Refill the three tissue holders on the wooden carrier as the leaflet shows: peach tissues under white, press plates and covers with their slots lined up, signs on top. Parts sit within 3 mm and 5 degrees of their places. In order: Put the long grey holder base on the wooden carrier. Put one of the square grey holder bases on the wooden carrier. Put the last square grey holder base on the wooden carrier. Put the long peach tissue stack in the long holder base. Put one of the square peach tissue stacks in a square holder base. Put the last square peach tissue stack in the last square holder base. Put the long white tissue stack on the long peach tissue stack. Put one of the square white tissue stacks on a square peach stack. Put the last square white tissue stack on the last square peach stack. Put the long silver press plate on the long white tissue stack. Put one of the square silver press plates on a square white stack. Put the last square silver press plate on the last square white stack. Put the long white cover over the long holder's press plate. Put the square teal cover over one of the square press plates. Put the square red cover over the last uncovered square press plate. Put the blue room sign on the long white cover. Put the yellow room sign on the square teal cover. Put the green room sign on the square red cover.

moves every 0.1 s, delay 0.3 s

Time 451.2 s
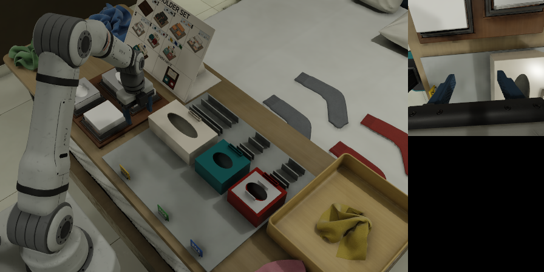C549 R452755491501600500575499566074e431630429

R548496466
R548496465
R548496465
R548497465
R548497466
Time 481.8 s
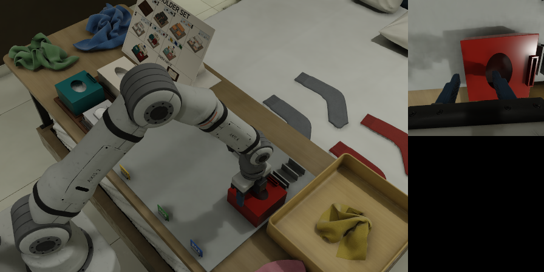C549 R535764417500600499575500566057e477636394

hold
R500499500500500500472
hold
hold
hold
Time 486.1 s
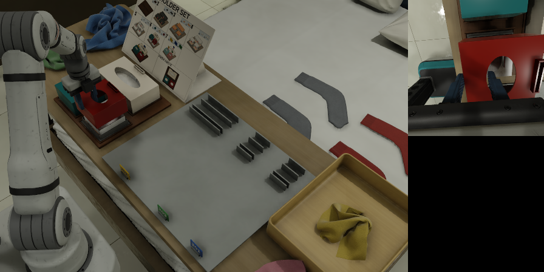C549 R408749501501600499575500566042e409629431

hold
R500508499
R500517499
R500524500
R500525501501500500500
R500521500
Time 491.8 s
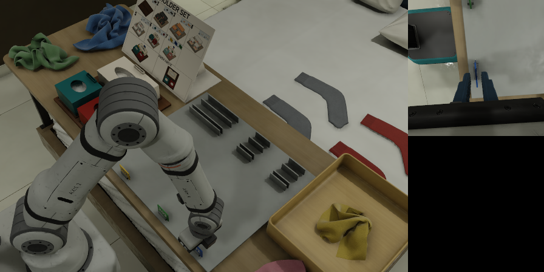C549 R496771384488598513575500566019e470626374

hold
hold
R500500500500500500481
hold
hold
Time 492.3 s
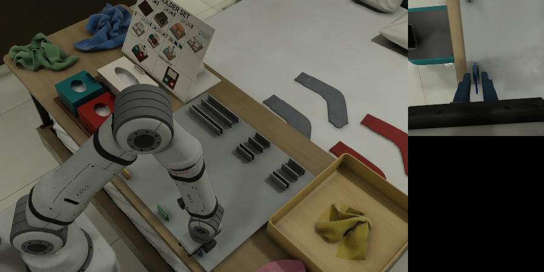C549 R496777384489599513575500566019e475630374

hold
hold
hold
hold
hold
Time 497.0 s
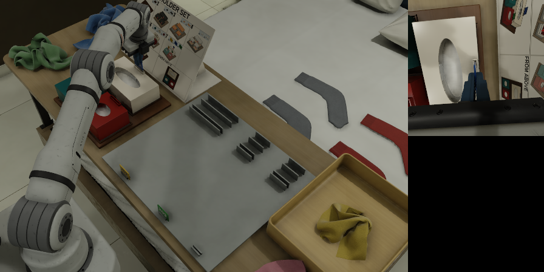C549 R444754558489599513576500565002e431677461

R500504499
R500504500
R500505500
R500505500
R500505499501500500500
R500505499
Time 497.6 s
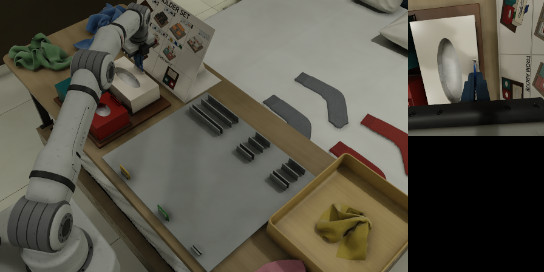C549 R444755558489599513576500565002e431677462

R501503500
hold
hold
hold
R500500499500500500515
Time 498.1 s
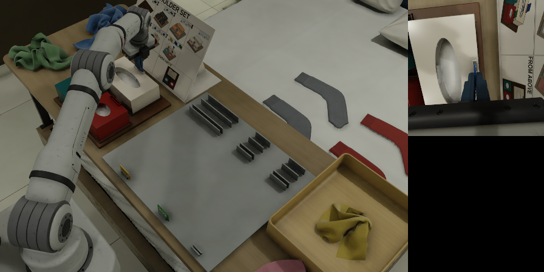C549 R444758558489598514576499565002e431677462

hold
hold
R500499500
hold
hold
hold
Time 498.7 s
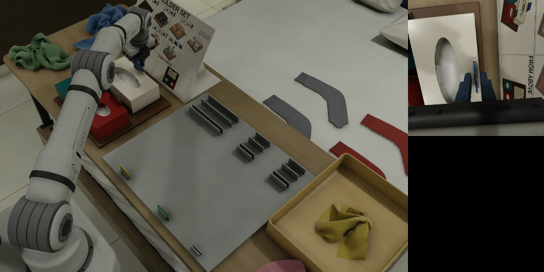C549 R444758558489598514576499565017e431678462

hold
R500489500
R500480496500500500503
R500477481499500499500
R499484462
R498493447498500498500
R498502441498500498500
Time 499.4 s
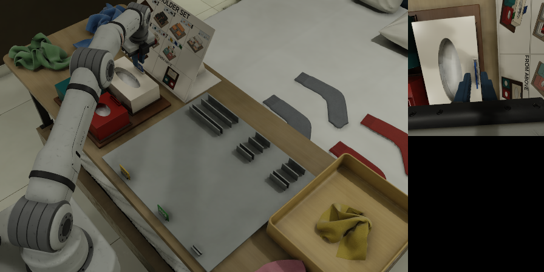C549 R444753557489598514576499565017e431675461

R499508440497500498500
R499509440497500498500
R499508440497500498500
R498508439497500498500
R499508440497500498500
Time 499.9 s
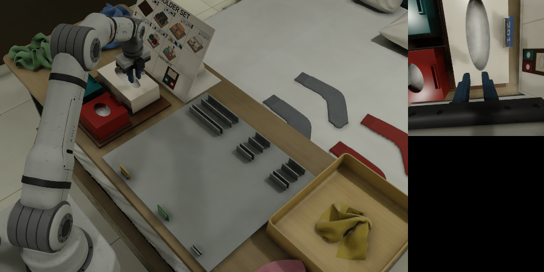C549 R443752531492599511576499565020e429648447

R499508440497499498500
R499508440497499498500
R498508440497500498500
R498508440497500498500
R499508441497500498500
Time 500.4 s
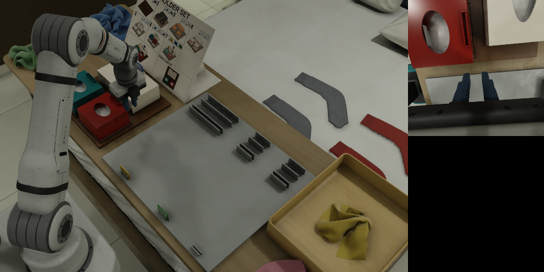C549 R441756500495600507576499565020e427633433

R499508441497500498500
R499508441497500498500
R498509443497500498500
R499510448
R499513464498500499500
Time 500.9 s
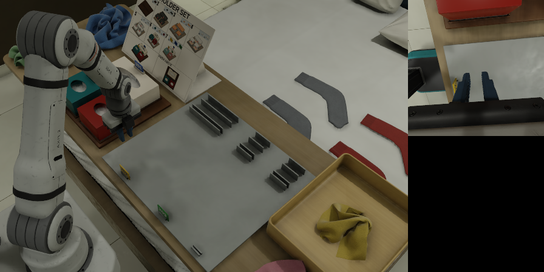C549 R440760470499600503576499565020e426623422

R500514479
R500510492
hold
hold
hold
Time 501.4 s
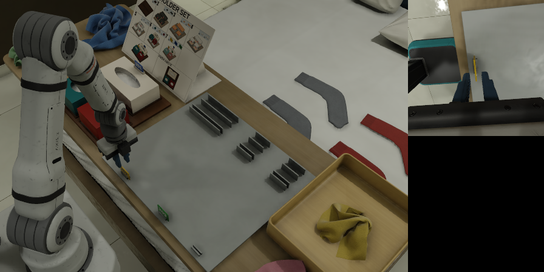C549 R439766451500600500576500565020e427621417

hold
R499507501
R499514501
R499519501
R500519500
R500517499
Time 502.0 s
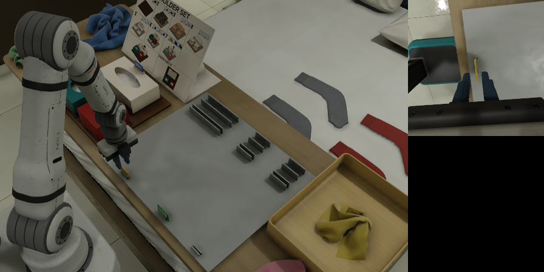C549 R439767451500600500576500565020e428622419

R500514500
R500508500
hold
hold
R500500500500500500480
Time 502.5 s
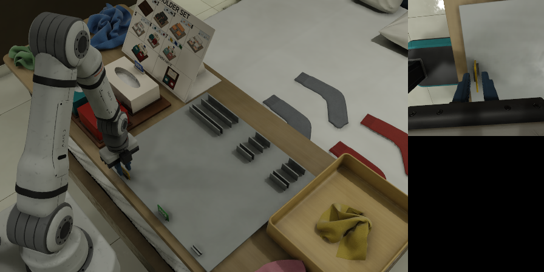C549 R439776451500600500576500565020e430628427

hold
hold
hold
hold
hold
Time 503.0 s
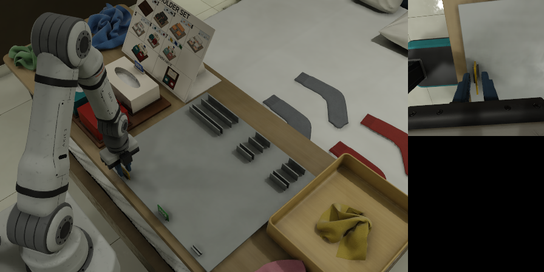C549 R439777451500600500576500565015e430628427

hold
hold
R500489500
R499477503
R495464512
R490459523
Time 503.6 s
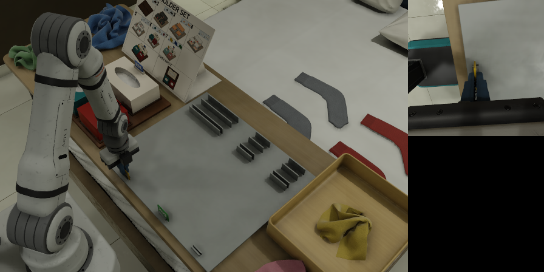C549 R439777451500600500576500565002e430628427

R484462536
R480469545
R478477551
R478482554
R477486554
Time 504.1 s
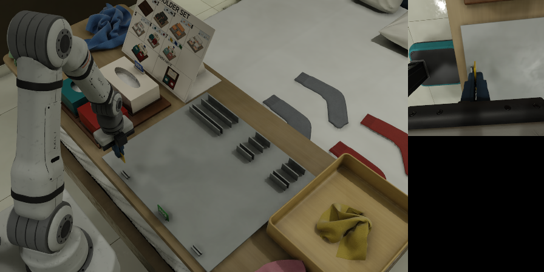C549 R435761460501600500576499565002e424620417

R477488554
R476490555
R476491555
R476493555
R477495555
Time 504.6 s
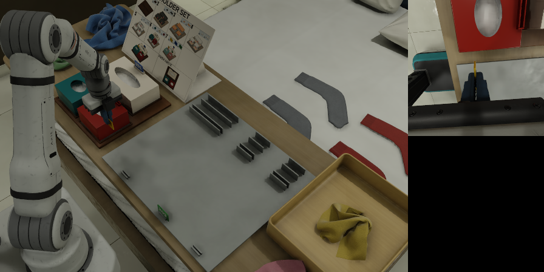C549 R425752487501600499576500565002e417624424

R477497556
R476499556
R476501556
R476503555
R477505553
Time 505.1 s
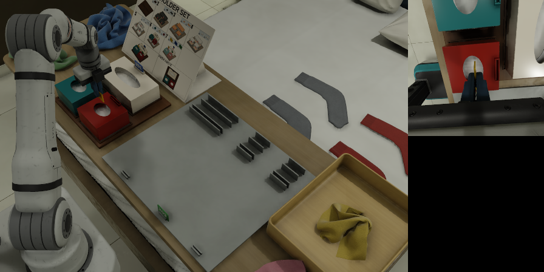C549 R413748515501600499576500565002e412636439

R479506548
R485510535
R492513521
R497509508
R499503502
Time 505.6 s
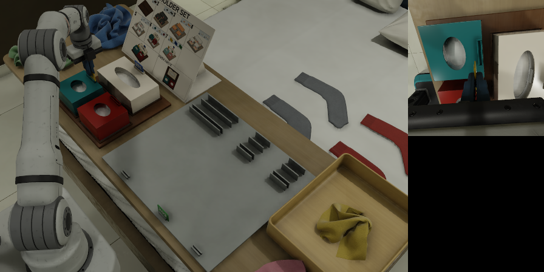C549 R402750542501600499576500565002e406658455

hold
hold
hold
R500501500
R500503500500499500500
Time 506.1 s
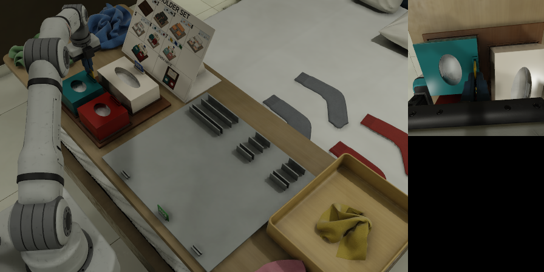C549 R400754547501600500576499565002e405666459

R500505500
R500505500
R499505500500500499500
R499505500
R500505500
R501505500
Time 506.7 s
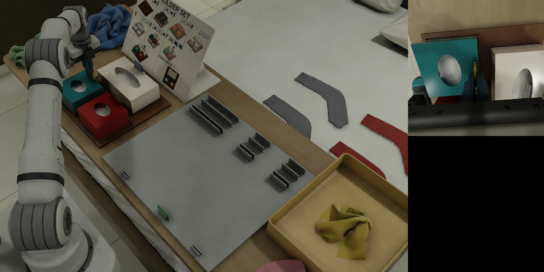C549 R400755547501600500575499566002e405667459

hold
R500502500
hold
hold
hold
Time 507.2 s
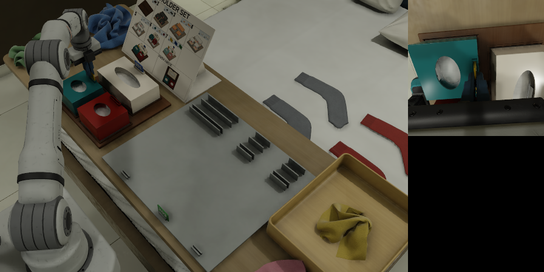C549 R400758548502600500575499566002e405668460

R500500500500500500515
hold
hold
hold
hold
hold
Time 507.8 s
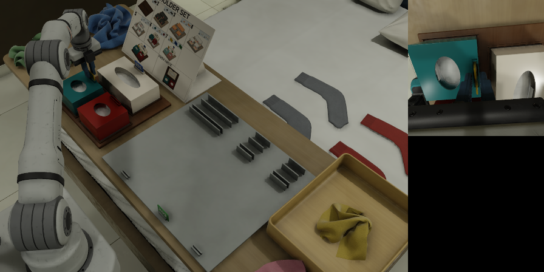C549 R400758548502600500575499566017e405668460

R500489500
R501479497
R509476484500500501503
R518482468500500501500
R525491456501500501500
R527499450502500501500
R528505448501500502500
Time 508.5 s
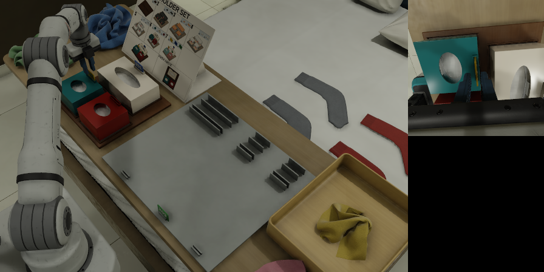C549 R401752545501600500575499566018e405662457

R529505449501500502500
R529505449501500501500
R528505449501500501500
R528506449501500501500
R529506449501500501500
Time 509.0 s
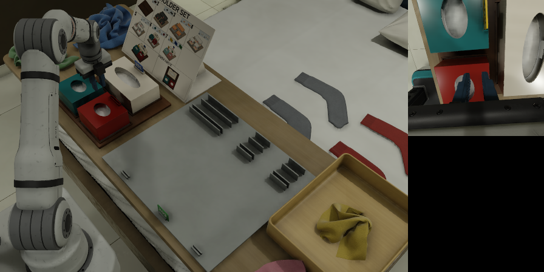C549 R414751521498600503575499566020e413640443

R529505449501500501500
R529505449
R529505449501500501500
R528506449501500502500
R528505449
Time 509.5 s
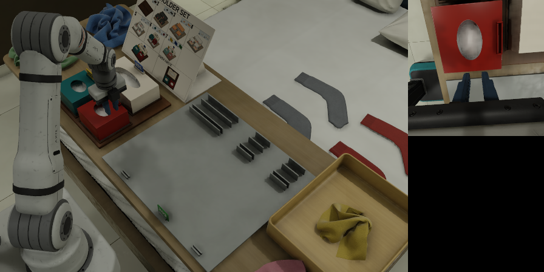C549 R428754495496600506575499566020e420627429

R528506449501500501500
R529506450
R529506449501501501500
R529505449
R529505449501500501500
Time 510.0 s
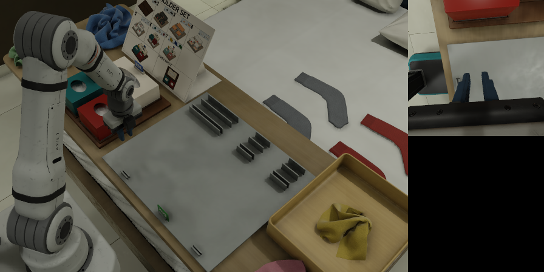C549 R442757469494599508575500566020e428620416

R528505449501500501500
R528506449501500501500
R529506449501500501500
R529506450501500501500
R528507452
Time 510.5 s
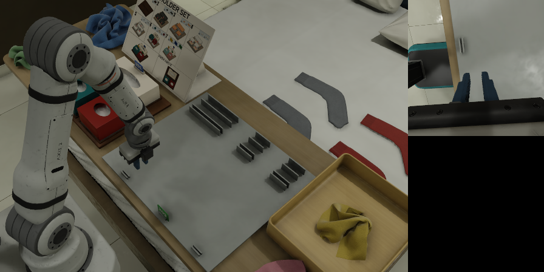C549 R456760443491599510575500566020e437617405

R525508456500500501500
R517512469
R510514482
R504510493
R502504498
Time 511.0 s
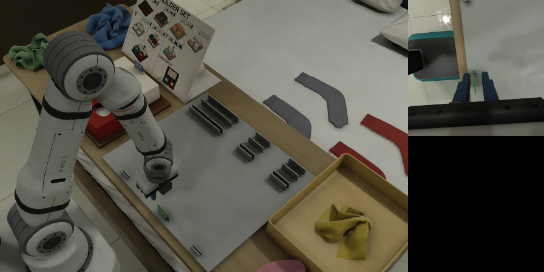C549 R469763418489599513576500565020e449617393

hold
hold
hold
R500507501
R500514500
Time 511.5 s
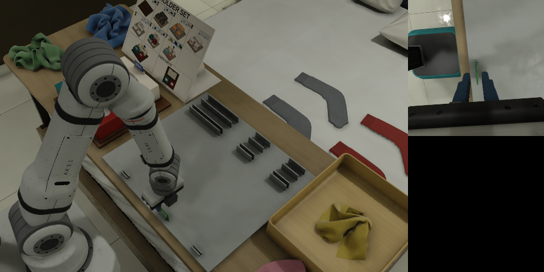C549 R471767413489599512576500566020e454619393

R500519500
R501518500501500500500
R500516500
R500513500
R500508500
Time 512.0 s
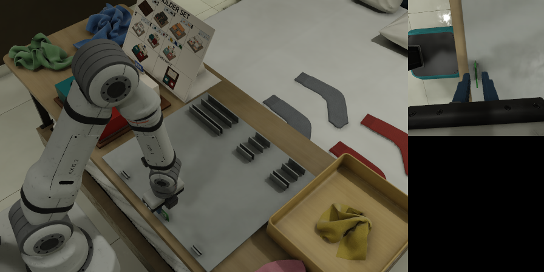C549 R471771413489599512576501566020e459623395

hold
hold
R500499500500500500480
hold
R500500500
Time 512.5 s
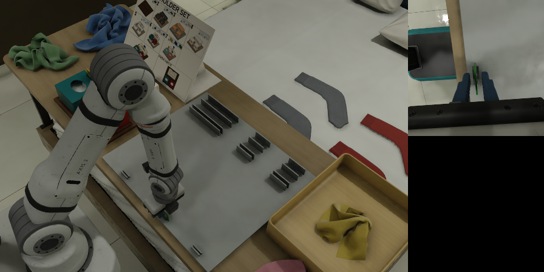C549 R471777413489599513575500566020e464627398

hold
hold
hold
hold
hold
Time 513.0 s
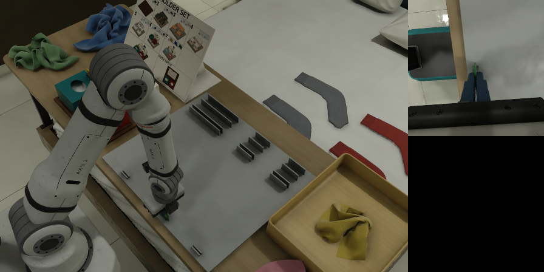C549 R471777413489599513575500566003e464627398

R500490501
R498480504
R492473516
R485472531
R480475543
R478479548
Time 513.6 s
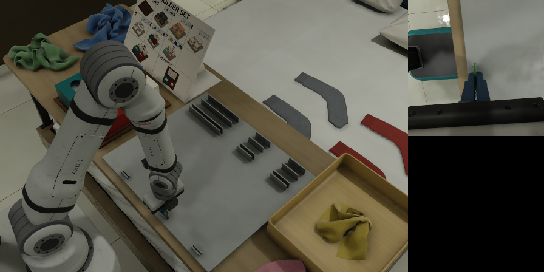C549 R471772414489599513576500566002e460624397

R477482550
R476483550
R476483551
R476484551
R477486552
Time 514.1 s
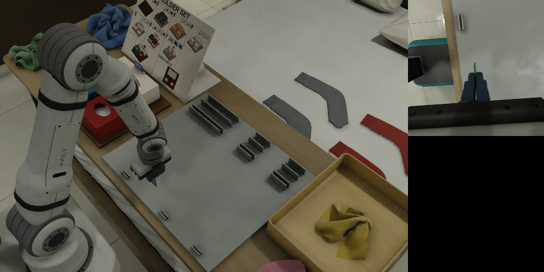C549 R461761437490599512575500566002e443618401

R476488552
R476489553
R475491553
R476492553
R476493552
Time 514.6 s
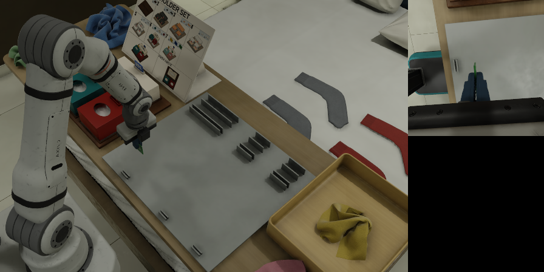C549 R450754463490599512575500566002e433618408

R476495552
R475497552
R475498553
R476498552
R477500550
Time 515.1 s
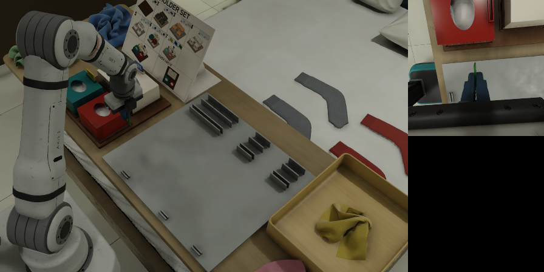C549 R438750489490599513576500565002e427623420

R479503545
R485508532
R492510518
R497508507
hold
